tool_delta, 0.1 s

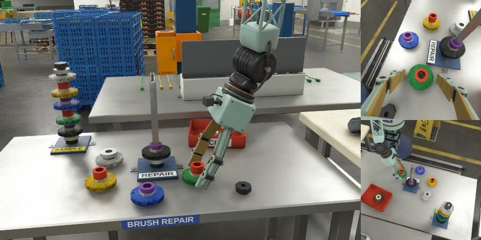R 43 473 847, -43 90 -7, -15 0 99, 110. Camera 505, -1 35 94, 100 2 0

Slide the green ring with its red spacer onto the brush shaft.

R500500500500500500460
